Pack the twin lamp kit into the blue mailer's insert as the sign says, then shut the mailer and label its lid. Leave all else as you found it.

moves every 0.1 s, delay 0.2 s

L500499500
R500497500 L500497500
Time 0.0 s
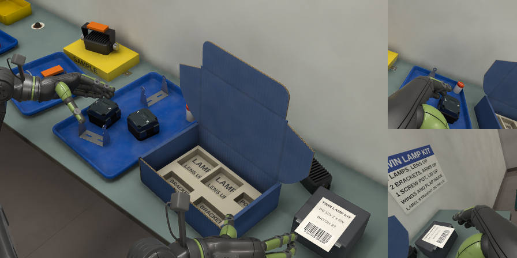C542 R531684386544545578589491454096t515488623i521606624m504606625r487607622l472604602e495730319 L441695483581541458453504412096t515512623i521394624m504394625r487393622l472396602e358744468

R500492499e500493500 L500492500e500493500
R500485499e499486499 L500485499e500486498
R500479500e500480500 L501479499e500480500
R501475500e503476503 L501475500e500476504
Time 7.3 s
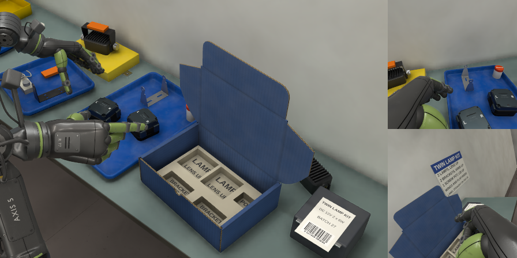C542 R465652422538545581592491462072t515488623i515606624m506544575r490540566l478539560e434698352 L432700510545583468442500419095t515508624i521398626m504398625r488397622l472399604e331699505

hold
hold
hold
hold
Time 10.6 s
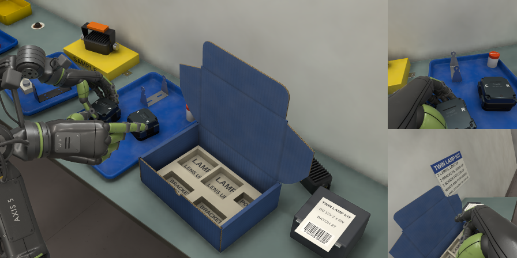C542 R465652422537545581592491462072t515488623i515606624m506544575r490540566l478539560e434698352 L441715504545584469442500418057t516488625i521418625m504416625r487415622l472418609e335705497

Lr501504499
Rt500505501i500496501 L499498500
L499494500
Rt500505501i500495501 L499488500
L499479499
R499499500 L499472499499501500500
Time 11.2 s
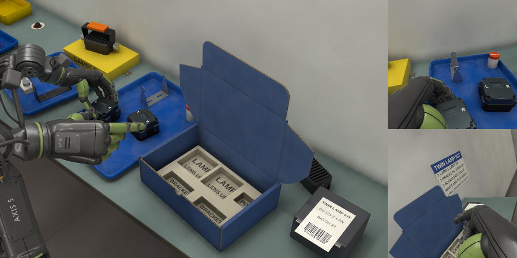C542 R465652422537545581592491462065t515493624i516601625m506544575r490540566l478539560e434698352 L441713504545584469442500418057t516488625i521418625m504416625r488416621l472420609e336704498

R500500502501500502500 L500469499498501498500
R502501505503500505500 L501472498497502496500
R504503509505499509500 L503477497494503493500
R507505513506499513500 L504482496491504490500
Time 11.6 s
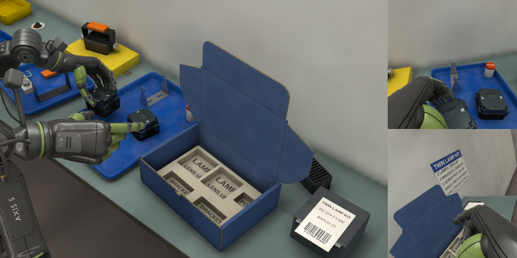C542 R465653423536545582592495462063t515494624i516599625m506544575r490540566l478539560e434698354 L442701503546582466441500419055t515488625i521418625m504417625r488417621l472420609e339701500

R508506515507499515500 L505485495489505488500t501482497i499507499m501509499r500504500l500503500
R508506516508499516500 L506487495488505487500
R509506516508499516500 L506487494488505486500e495506497
R509506516508499516500 L505486494488505486500
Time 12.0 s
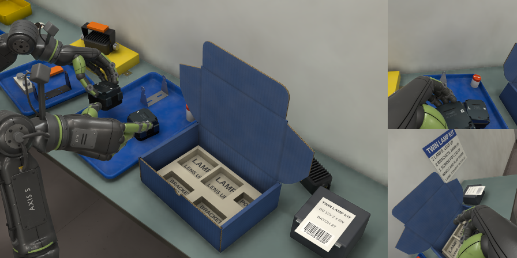C542 R469656430524542587592520465063t515494624i516599625m506544575r490540566l478539560e433699362 L445694501556566451436498424051t516486624i521423625m504416626r488417621l472422609e338702498

R509506516508499516500 L505487494489505487500
R508507516507498516500 L506487494489505487500t499483497r500504500
R508507515507498516500 L507487493488505487500
R508507515508499516500 L508487493488505487500
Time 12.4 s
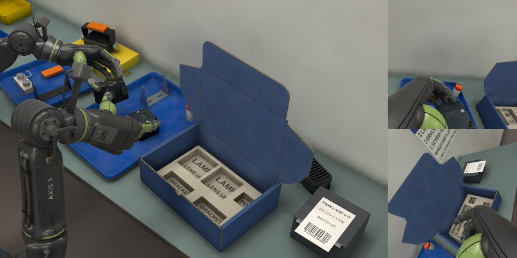C542 R472659438512536592584546471063t515494624i516599625m506544575r490540566l478539560e431700371 L448688498563544436429499429051t516486624i521423625m504416626r488418621l472423609e336705496

R506507516508499516500e499498510 L508488494488505487500
R503508517507498516500e503496502 L509489494488505487500t498484498i500505500
R502508517507497516500e503496500 L511490494489504486500
R502508516507496516500e502497499 L512491493489504486500e511502489
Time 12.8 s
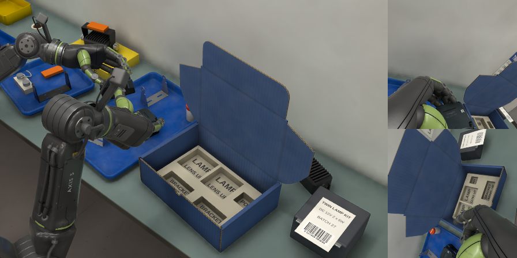C542 R475663446501527596570568480063t515494624i516599625m506544575r490540566l478539560e430699376 L452682495564518426424501435051t516486624i521423625m504416626r487418621l472423609e339708492

R501508516507496516500e502498500 L512491494488504486500e511499493
R501509517507497516500e502498499 L512491495488504486500t499485498i500503499e514498491
R501509518507497516500e500499503 L512491494488504487500r500503500e518498486
R501508517508497516500e500499504 L513490494488504487500t500486498e524497481
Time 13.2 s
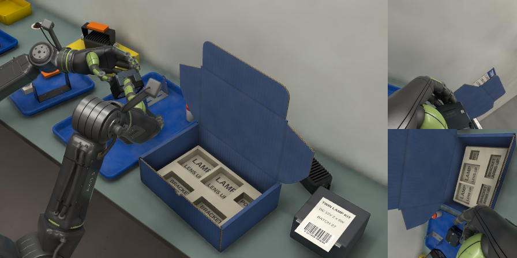C542 R475666454490515598551585492063t515494624i516599625m506544575r490540566l478539560e431697376 L458678493561492421421506439051t515486624i521424625m504417626r487418621l472423609e344708487

R500508517508497516500e501498502 L513490494488504487500
R500509517507496516500e502497501 L513490493488504486500i500500501
R501508516507497515500e502497502 L513490493489504487500t499486498e527487483
R501507515506497514500e500498505 L511491494490503488500e523485491
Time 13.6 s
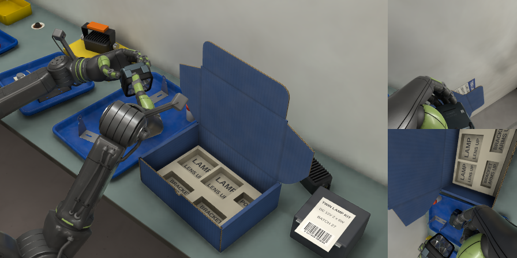C542 R476670462483501599528596504063t515494624i516599625m506544575r490540566l478539560e432697377 L464673492552466422420512442050t515486624i521426625m504416626r487417621l472423609e356706478

R499505512505498510500e500498505 L507493496492502491500e517486496
R498503508503499506500e501498502 L504495497495501494500t499488499i500499500m500507499e512489498
R498501503501499503500e502499500 L501496499498501497500t499489499i500498500e507494500
Lt499490499e503497501
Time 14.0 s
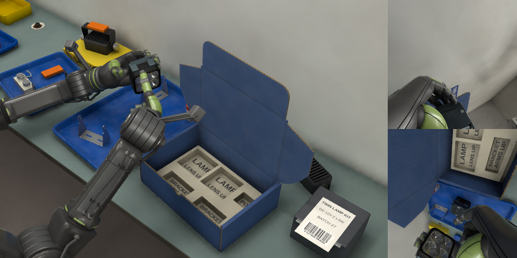C542 R476673467481490598512599512063t515494624i516599625m506544575r490540566l478539560e432696378 L468671490543450425420516443050t515486624i521426625m504416626r487417621l472423609e363700475

Li500501500r500502500
Li500503499m501508498
Lt499488498r500503500
hold
hold
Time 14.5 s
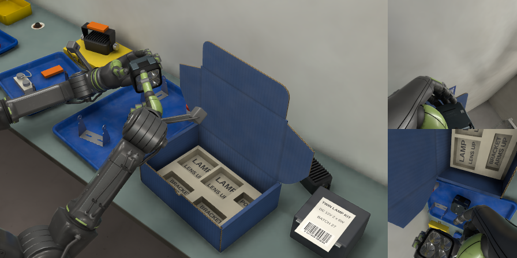C542 R476673467480490598511599512063t515494624i516599625m506544575r490540566l478539560e432696378 L468670490543449425419516443050t515486624i521427625m504416625r487418622l472423609e363700475

R498498500 Lr501503500
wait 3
R498499502501503502500t500505500i500494500
R497499505503506503500e497505497
R495500508504509505500t500505500e495508495
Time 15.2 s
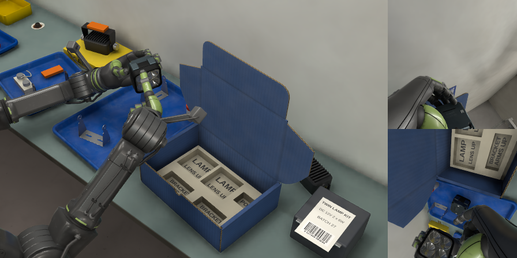C542 R476673467481490598511599512063t515494624i516599625m506544575r490540566l478539560e431696379 L468670490543450425419516443050t515486624i521427625m504416625r487418622l472423609e363700475

R494500511505511506500i500497500e492509500
R494499513504508505500t500507501i500492501m500500498r500500498l501501498e493506504
R496497513502504503500t500501500i499500500m500499500r499500500l501500500e499500504
R497497513501502501500r500500501e503496504
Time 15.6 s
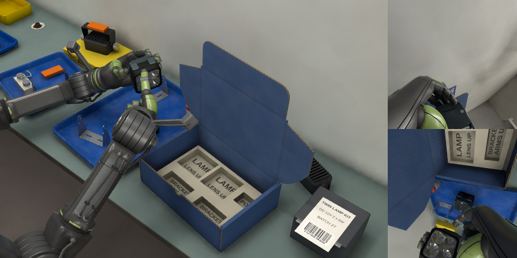C542 R475673472495483598505598517053t515500624i516592625m506544575r490540566l478539560e429700378 L468670490543450425419516443050t515486624i521427625m504416625r487418622l472423609e363700475

R498497513m500500501r500500501e504494504
R498497510
R498497506
R499498503
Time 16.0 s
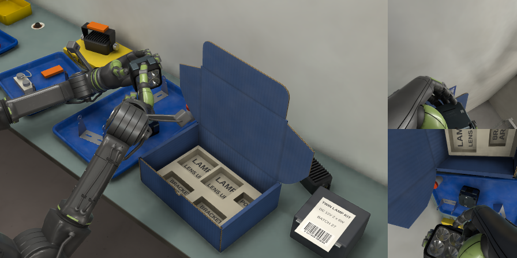C542 R474672477498481598504598519052t515501625i515592625m506543575r490540566l479539560e430698380 L468670490543450425419516443050t515486624i521427625m504416625r487418622l472423609e363700475

hold
hold
hold
Rt499511500i500488500
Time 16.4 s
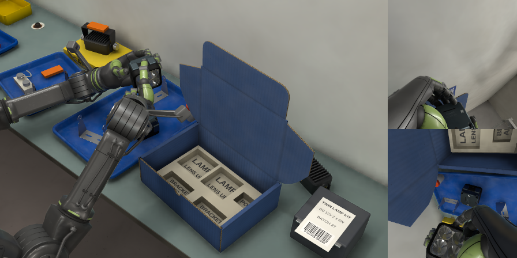C542 R474672479498481598504598519053t515501624i515593625m506544575r490540566l479539560e430698380 L468670490543450425419516443050t515486624i521427625m504416625r487418622l472423609e363700475

hold
Rt500511500i501489500
Rt501502500i501496500
Rt501513499i501485499m500500497r500500498l500501498
Rt501524497i502474496r500500497l501500497
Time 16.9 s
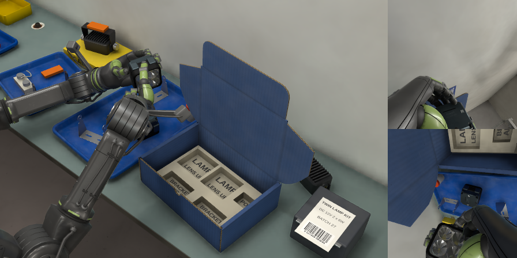C542 R474672479498481598504598519041t515508625i515585625m506544574r490540566l479539560e430698380 L468670490542449425419516443050t515486624i521427625m504416625r487417622l472423609e363700475

Rt502528496i503471495m500500497r500500497l501500497
Rt502530495i503469494m500500497r500500497l501500497
Rm500500497r500500497
Rm500500497r500500497l500500498
Rm500500497r500500497l500500498
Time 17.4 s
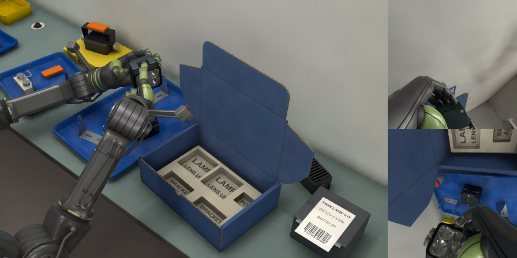C542 R474672479498481598504598519039t515510624i515584625m506544570r490540562l479539556e430698380 L468670490542449425419516443050t515486624i521427625m504416625r487417622l472423609e363700475

Lt499494499m501504499r500501500
Rm500500497r500501497l500501498 Lt500501500m500501500r500501500
Lt500502500i500498500m500498500r500498500l500498500
Rm500500497l500501498 Lt500504500i500495500m500496500r500495500l500495500
Lt500510500i500485501m500489500r500489500l500488500
Rm500501498r499501499l500501499 Lt500521500i500475501m500480500r500482500l500478495
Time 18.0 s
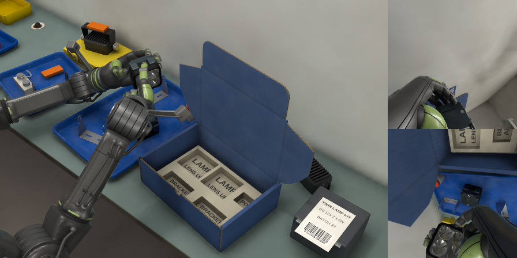C542 R474672479498481598504598519039t515510625i515584625m506544565r490541557l479540552e430698380 L468670490543449425419516443054t515489624i521425625m504414625r487415622l472420609e363700475

Lt500517500i500481501m500486500r500488500
Lm500494499r500492499
Rr500502499l500501499 Li500496500
Lm500501500
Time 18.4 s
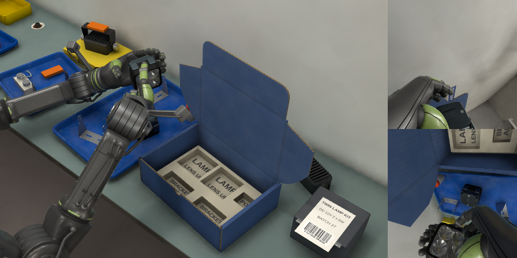C542 R474672479498481598504598519040t515510625i515584625m506545563r490541556l478541551e430698380 L468670490543449425419516443094t515508624i521401626m504397625r487399622l472400604e363700475

R499499499 L498500501
R499499497e503499495 L496502504
R498500494e504499491 L493504508e496499509
R499500491 L491507513e493498514
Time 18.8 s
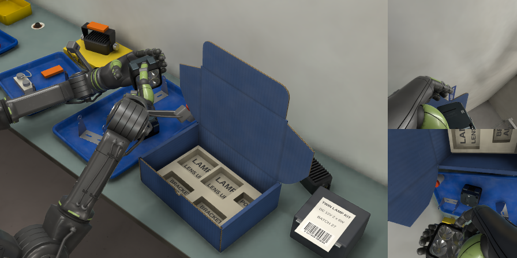C542 R474672478498481598504598519040t515510625i515584625m506545563r490543556l478542551e430698379 L468671491542449425419516443095t515509624i521399626m504398625r487397621l472399604e363700476

R500501490498500499500 L490509515502499501500e492498516
R502501490495500497500 L491508513504499504500e490500515
R504501492492499495500 L492506508507499507500e487502515
R505501494488498493500 L494505504510499509500e485503516
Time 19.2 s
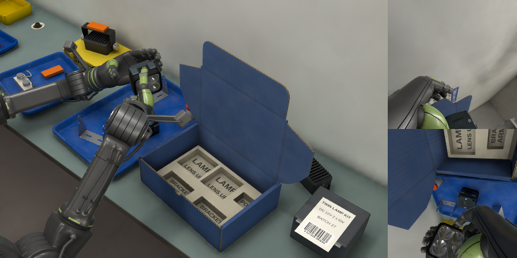C542 R475673474498485599506599515040t515510625i515584625m506545563r490543556l478542550e432697375 L464675496544453424419516443095t515509624i521399626m504398625r487397621l472399604e359700482

R507501495486498492500 L496503501512499511500e484501518
R508501495485499491500 L497502500513498512500e483498521
R508501495485499491500 L496502499514498512500
R508501495485499491500 L496502499513498512500e487493520
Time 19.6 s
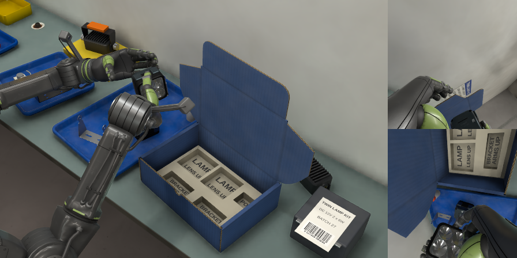C542 R478675472495505600518598496040t515510625i515584625m506545563r490543556l478542550e437690375 L463678497552474419418512444095t515509624i521399626m504398625r487397621l472399604e351701490

R508501496485499491500 L497501499513498512500
R508501496485498491500 L497501499513498512500
R508502495485498491500 L497502499513498512500
R508502495485499491500 L497502499514498512500
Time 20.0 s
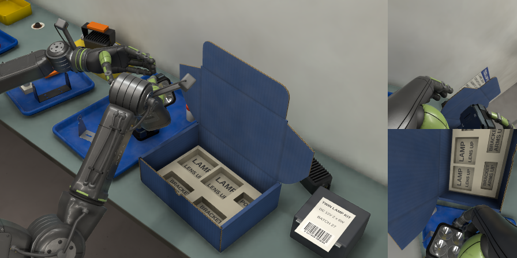C542 R483677470496529596532591474040t515510625i515584625m506545563r490543556l478542550e441682377 L462680496556501417418508444095t515509624i521399626m504398625r487397621l472399604e345697500

R508501496485499491500e507479506 L497502499514498512500
R507501496485499491500e506479505 L498503500513498512500
R508502495485499491500e504482507 L499506501513499511500
R509503495485499491500e502484509 L500508502514499511500
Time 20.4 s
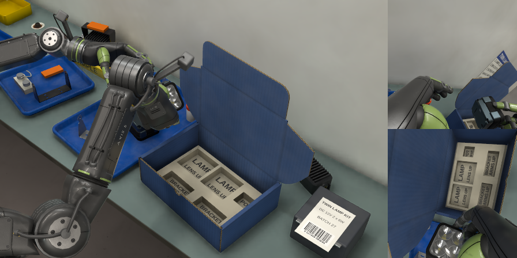C542 R487679468499550586544578455040t515510625i515584625m506545563r490543556l478542550e444673379 L461683496556527422418504443095t515509624i521399626m504398625r487397621l472399604e341687509

R509504494485499491500 L500511502514499511500
R509503494485498491500 L500511502514499511500
R509504493485498491500 L501512502514499511500
R509504493485499491500 L501511502514500511500
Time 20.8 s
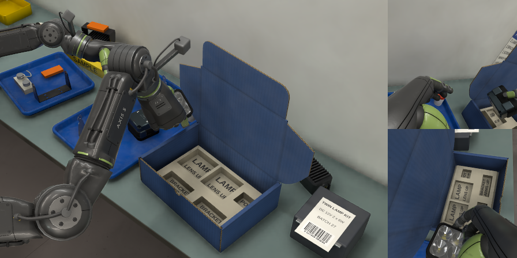C542 R491682465506569572555558440040t515510625i515584625m506545563r490543556l478542550e445667383 L462689497550552431418502443095t515509624i521399626m504398625r487397621l472399604e343680513

R509505493485499492500 L501512502514500511500
R509504494485499491500 L501512502514499510500
R509505494485499491500 L501511502514499510500
R509505494485498491500 L501511501513500510500
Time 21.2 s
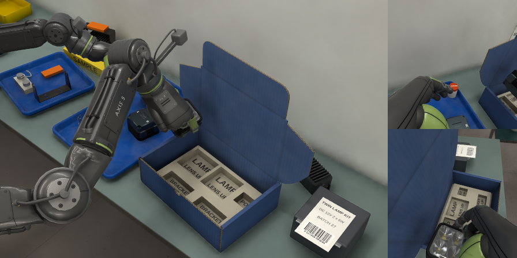C542 R496685462515582555562535430040t515510625i515584625m506545563r490543556l478542550e444663387 L462696499540573444418501443095t515509624i521399626m504398625r487397621l472399604e347674513

R508506494485498491500 L501508501511500508500
R508507493486499492500 L501506501508499506500
R507512495488499493500 L500502500505500503500e506492499
R504520497492499495500 L499500499502500501500
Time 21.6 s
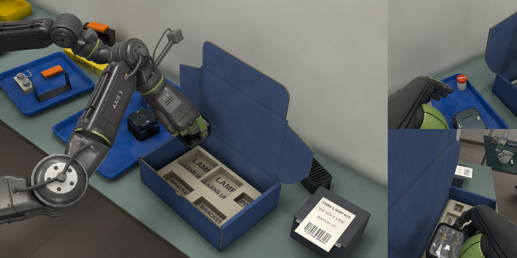C542 R501688458525590535567510426040t515510625i515584625m506545563r490543556l478542550e443661391 L463701500530585457418500442095t515509624i521399626m504398625r487397621l472399604e352670511

R501527497496500497500e497511504
R500530498e497512501
R499528499500500500500e497511501 L499499499
R499519499
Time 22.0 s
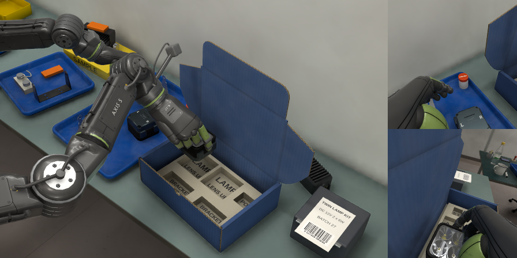C542 R503698457530591528568500426040t515510625i515584625m506545563r490543556l478542550e442664392 L463702500529586459418500442095t515509624i521399626m504398625r487397621l472399604e352669511

R498510499
hold
hold
hold
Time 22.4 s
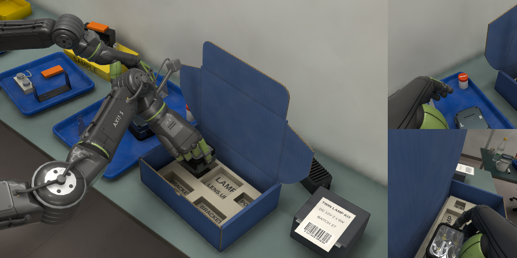C542 R503706457530591528568500426040t515510625i515584625m506545563r490543556l478542550e441668392 L463702500529586459418500442095t515509624i521399626m504398625r487397621l472399604e352669511

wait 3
R499498498 L499499498
hold
hold
L499499499
hold
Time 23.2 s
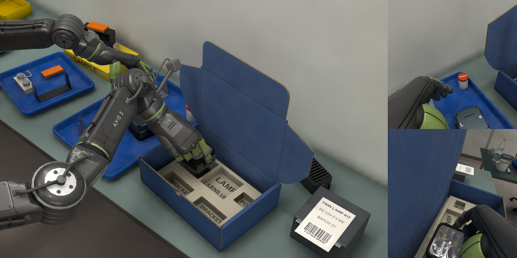C542 R503706457530591528568500426040t515510625i515584625m506545563r490543556l478542550e441668391 L463702500529586459418500442095t515509624i521399626m504398625r487397621l472399604e352669511

R500499500
hold
R500501501
R500503502500499499500
R500505502
R500506500
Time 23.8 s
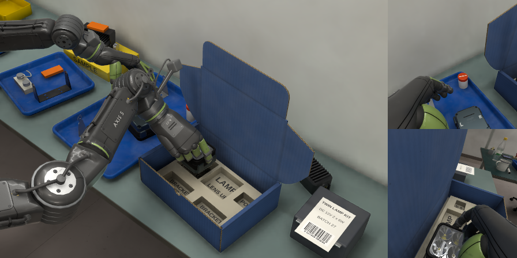C542 R503707458530591528568500426040t515510625i515584625m506545563r490543556l478542550e440668392 L463702500529586459418500442095t515509624i521399626m504398625r487397621l472399604e352669511

R500505499
R499503499
R499501499
hold
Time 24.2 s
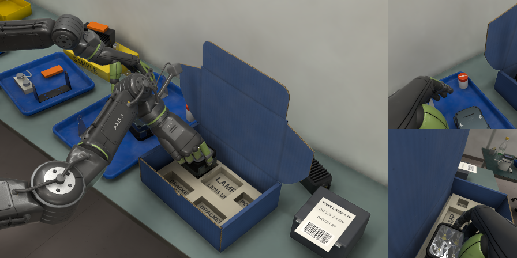C542 R504709458530591528568500427040t515510625i515584625m506545563r490543556l478542550e440669393 L463702500529586459418500442095t515509624i521399626m504398625r487397621l472399604e352669511

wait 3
R499499499
R499500499
R499502499501500500500
R499503499
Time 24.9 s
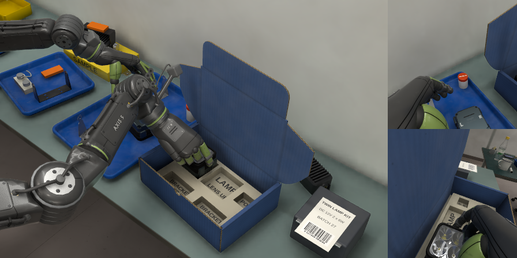C542 R504710458530591528568500427040t515510625i515584625m506545563r490543556l478542550e440670393 L463702500529586459418500442095t515509624i521399626m504398625r487397621l472399604e352669511

R499503499
R499503499
R499503499
R499502499
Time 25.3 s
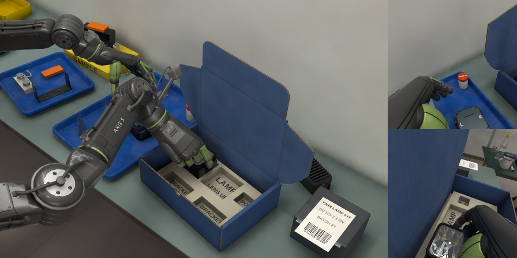C542 R504712458530591529568500427040t515510625i515584625m506545563r490543556l478542550e439670393 L463702500529586459418500442095t515509624i521399626m504398625r487397621l472399604e352669511

R498501499
hold
hold
Rt501522497i502476497 L501503497t500494500i500505500m500505500r500506500l500504502
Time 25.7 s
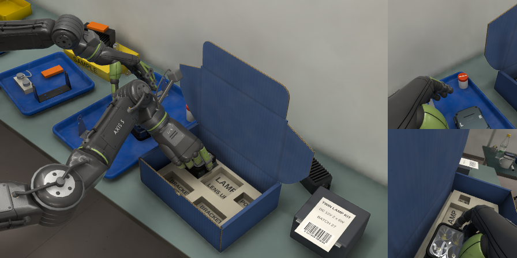C542 R504713459530591529568500427040t515510625i515584625m506545563r490543556l478542550e439671393 L463702500529586459418500442095t515509624i521399626m504398625r487397621l472399604e352669511

Rt500508500i500492500 L502508494i500510500
R500498499t500499500i500501500 L504515490t500495500i500503499m500505500r500506500l500504502
R499496499t500497500i500503500 L506518488t500495500i500502499m500505500r500505500l500504502
R499491499t500497500i500504500 L507518488t500498500i500499500m500501500
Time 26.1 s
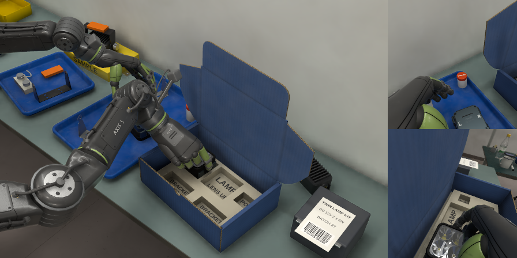C542 R504713458530591529568500427041t515509625i514585625m506545563r490543556l478542550e439671393 L464705498529586459418500442083t515503624i521407626m504403625r487403621l472403606e354671510

R499486498 L506517489t500494500i500504500m500501500
R499481498m500500502r500499501l500499501 L504515490t500499500i500501500
R500475499m500499506r500499502l501497503 L503513492t500494500i500504500m500503500
R500472500i501500500m500498507r500498506l500499504 L502509495t499500500i499500500
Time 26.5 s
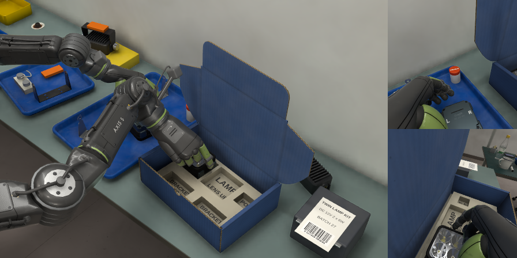C542 R503709458530591529568500427046t514505625i514589625m506545563r490543556l478542551e440669392 L467713494529586459418500442077t515498624i521408625m504405625r487407621l472406608e356675506

R499473500m500499507r500499504l501498504 L501505497i499500500
R498479500m500500505r500499507l501499505 L500502498t500502500i500499500
R499486499m500501504
Rl500501503
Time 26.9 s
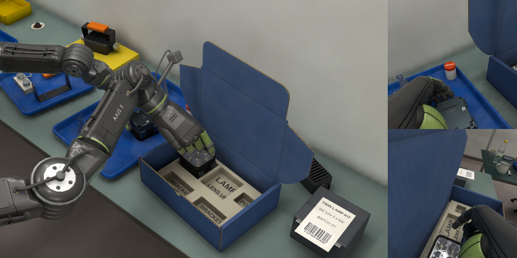C542 R504698458530591529568500427046t514505625i515589625m506543571r490541561l478539555e441664393 L468717492529586459418500442074t515497624i520409625m504408625r487407621l472406608e357677505

R499497499r500500502l500500502
hold
hold
hold
